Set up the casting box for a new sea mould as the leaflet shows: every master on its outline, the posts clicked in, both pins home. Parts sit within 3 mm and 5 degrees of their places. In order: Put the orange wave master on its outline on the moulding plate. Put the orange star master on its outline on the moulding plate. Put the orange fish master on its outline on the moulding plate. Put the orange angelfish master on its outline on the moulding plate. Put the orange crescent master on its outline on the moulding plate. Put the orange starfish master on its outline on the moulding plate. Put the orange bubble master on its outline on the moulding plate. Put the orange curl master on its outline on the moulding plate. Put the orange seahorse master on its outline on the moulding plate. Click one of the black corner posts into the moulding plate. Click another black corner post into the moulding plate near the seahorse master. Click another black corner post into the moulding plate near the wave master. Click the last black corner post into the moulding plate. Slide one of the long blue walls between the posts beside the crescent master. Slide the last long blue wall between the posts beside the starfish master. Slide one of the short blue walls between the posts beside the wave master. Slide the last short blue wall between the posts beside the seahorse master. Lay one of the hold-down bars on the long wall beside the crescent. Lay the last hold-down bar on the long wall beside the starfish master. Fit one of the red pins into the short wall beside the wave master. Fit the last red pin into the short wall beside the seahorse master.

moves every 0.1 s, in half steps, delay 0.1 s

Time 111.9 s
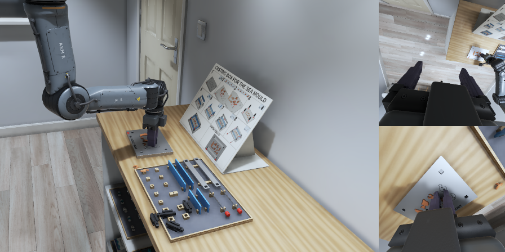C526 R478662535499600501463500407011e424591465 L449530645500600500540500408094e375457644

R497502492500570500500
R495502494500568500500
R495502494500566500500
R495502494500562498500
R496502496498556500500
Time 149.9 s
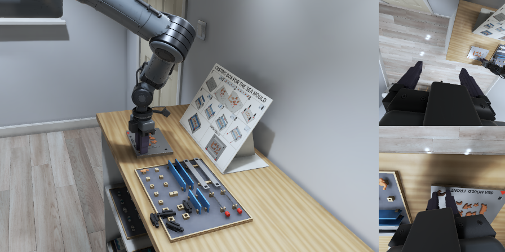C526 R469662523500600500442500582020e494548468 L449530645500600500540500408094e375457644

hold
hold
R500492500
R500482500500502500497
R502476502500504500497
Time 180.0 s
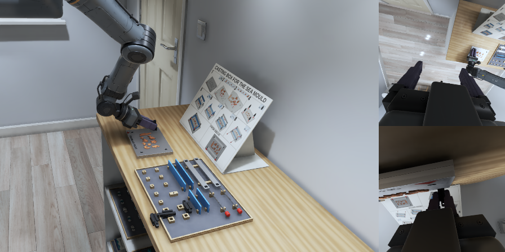C526 R477658566581550530465499594016e468561507 L449530645500600500540500408094e375457644

R500500500498502498510
R500504500
hold
R498500500500500500500
hold
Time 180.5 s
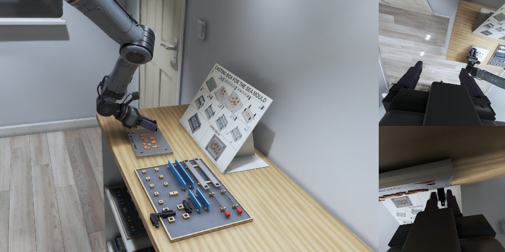C526 R477658566582550530466500594026e467562507 L449530645500600500540500408094e375457644

hold
hold
R500492500
R500480500
R502468500
R502460498
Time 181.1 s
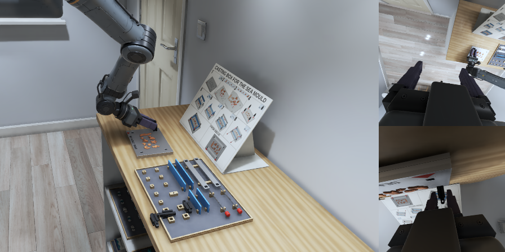C526 R477655566581550530466500594026e470560505 L449530645500600500540500408094e375457644

R502458496
R503466490498500502500
R505482471497500506500
R511496449497502510500
R516504420494502517500
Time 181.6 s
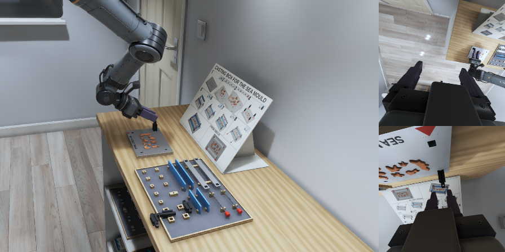C526 R478647561580553529466500594026e478558497 L449530645500600500540500408094e375457644

R518506400492502523500
R523506385490502525500
R522506381491502527500e555446428
R520506381491502527500
R521506383491502527500
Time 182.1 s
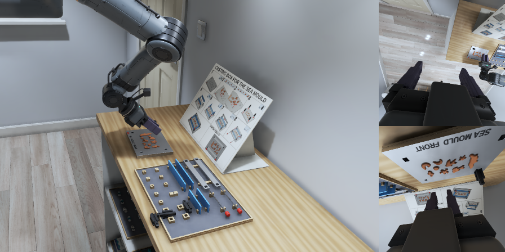C526 R483648532566572523468500595026e494545477 L449530645500600500540500408094e375457644

R522506379491504527500e542418441
R522506379489504527500e535430404
R520506377489502529500e514450362
R518504380491502529500e494462340
R518504382493502527500e474468336
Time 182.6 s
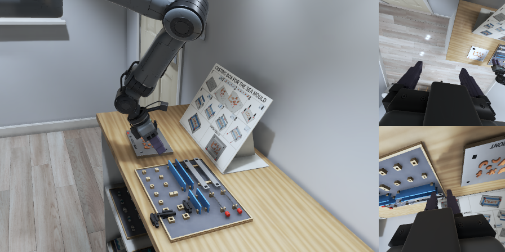C526 R489649499545588514470501595026e500528447 L449530645500600500540500408094e375457644

R519504384493502527500e452476338
R518504382493502529500e435482350
R518504380493502529500e427484369
R520502379493502527500e425490395
R519502384493502527500e434494420
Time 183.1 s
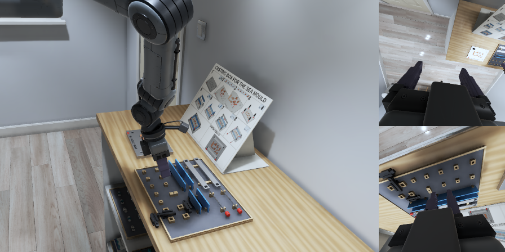C526 R494650466520598507472499596026e483523408 L449530645500600500540500408094e375456644

R517502392492502525500e450496447
R515504406492502521500e473494473
R511508433495502515500e491494491
R508510461497502508500e498500498
R502512482
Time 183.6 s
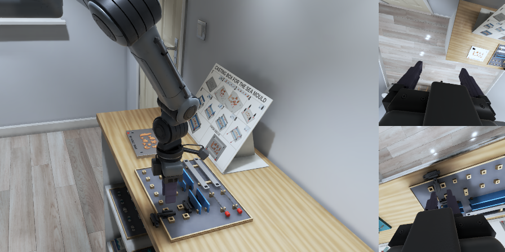C526 R498651441501600501473499596026e475522401 L449530645500600500540500408094e375457644

R500512496498500502500
R500510500
R500506500
R500504500
hold
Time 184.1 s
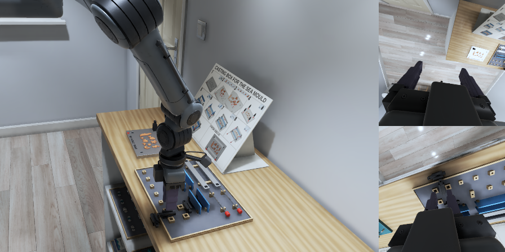C526 R498654440500600500474500596026e476523402 L449530645500600500540500408094e375457644

hold
hold
R500512500
R498524502
R498528502
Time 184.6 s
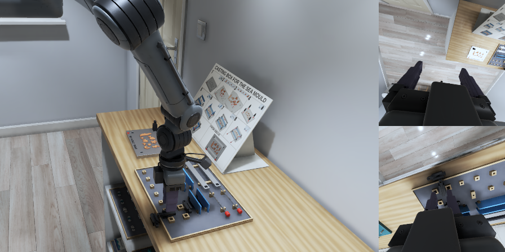C526 R498657440500600500474500596026e477525403 L449530645500600500540500408094e375457644

R500524500
R500518500
R500514500
R500508500
R500502500
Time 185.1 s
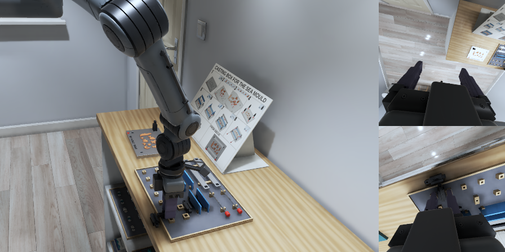C526 R498661440500600500474500596026e479528405 L449530645500600500540500408094e375457644

hold
hold
R500500500502500500474
hold
hold
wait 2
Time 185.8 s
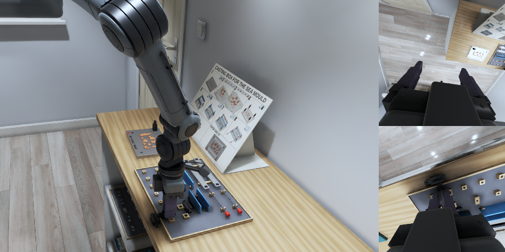C526 R498661440500600501474499596015e478528405 L449530645500600500540500408094e375457644

hold
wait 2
R500492500
R500482500
R500468504
R501458510498502500500
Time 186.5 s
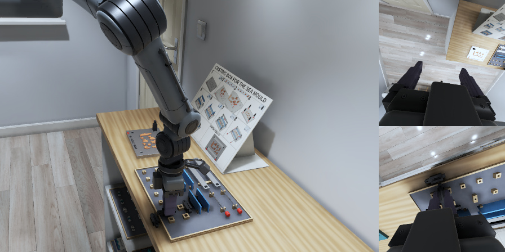C526 R498659440500600501474499596015e478527404 L449530645500600500540500408094e375457644

R499452530498504500500
R497450555500508500500
R494456579500512502500
R494466597500514502500e538504540
R491482609500516500500e550512559
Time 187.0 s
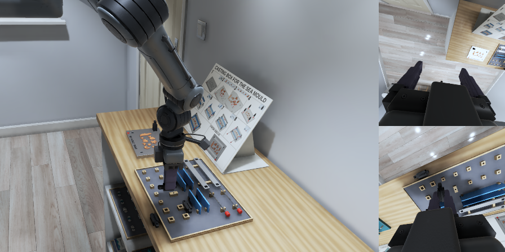C526 R497645457500600500482500598015e481523406 L449530645500600500540500408094e375457644

R491496611500516500500
R487508612500516500500
R487514612500516500500
R487520614500516500500
R489522612500516500500
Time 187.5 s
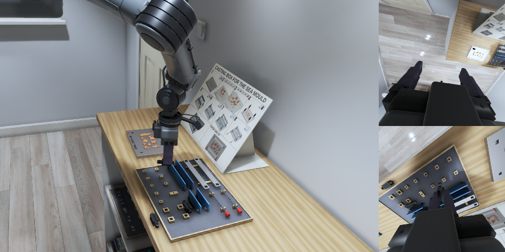C526 R494647489500600500498500600015e493533429 L449530645500600500540500408094e375456644

R488524606500516500500
R488526598500514500500e513534593
R490528577500512500500
R493526555500508498500
R497524528502504498500
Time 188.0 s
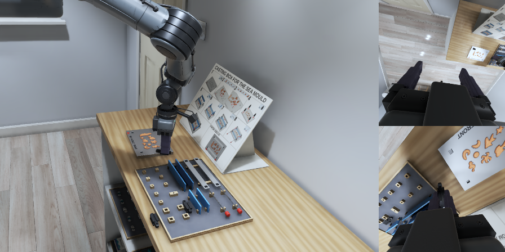C526 R491655512500600500510500599015e496542452 L449530645500600500540500408094e375456644

R499522514502502500500
R500520504
R500516502
R502512498
R500506498
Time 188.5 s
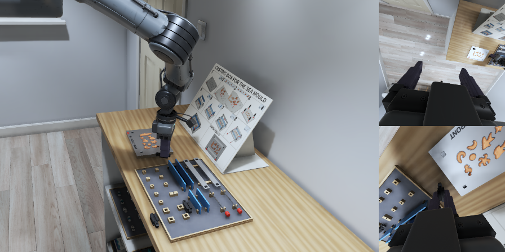C526 R491660514500600501511499599015e495545454 L449530645500600500540500408094e375456644

hold
hold
hold
R500504498
R500510498498500500500
R498512500
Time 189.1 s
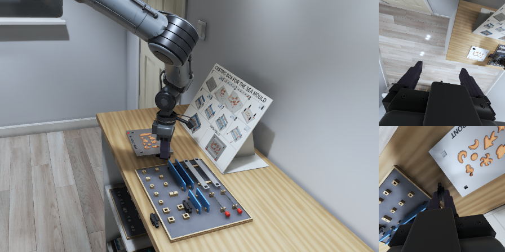C526 R491661514500600500511500599015e494546455 L449530645500600500540500408094e375456644

R500510500
R500508500
R500508500
hold
R500502500
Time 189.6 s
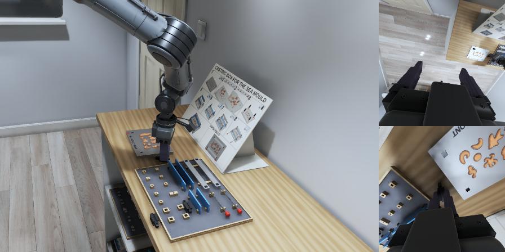C526 R490663514500600500511500599015e494547456 L449530645500600500540500408094e375456644

hold
hold
R500500500500500500511
hold
hold
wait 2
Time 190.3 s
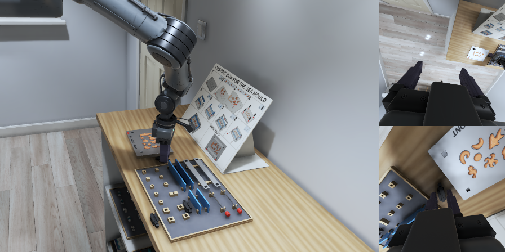C526 R490663514500600500511500599026e494547456 L449530645500600500540500408094e375456644

hold
R500492500
R500484500
R502474500
R500470500500500498500
R500476500499500492500
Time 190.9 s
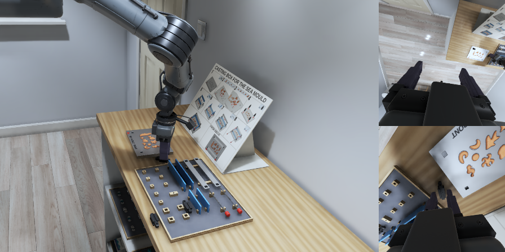C526 R491659514500600500511500599026e495545454 L449530645500600500540500408094e375456644

R498486500498500484500
R498492502497500472500
R498496500496500462500
R496498500494500456500e493518535
R496498500493500452500
